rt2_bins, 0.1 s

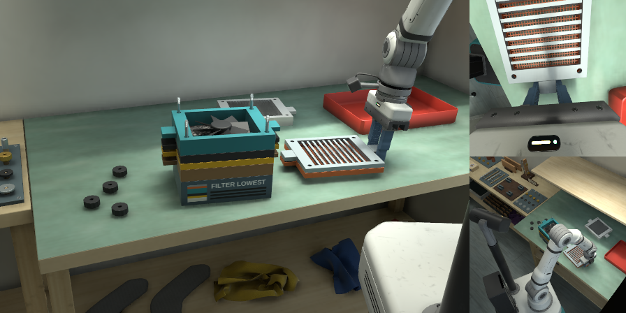R 463 120 826, -2 10 -99, 98 22 0, 31. Camera -539 426 1302, 90 0 -45, 1 -100 3

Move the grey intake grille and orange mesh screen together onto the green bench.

0 128 128 125 127 128 128 143
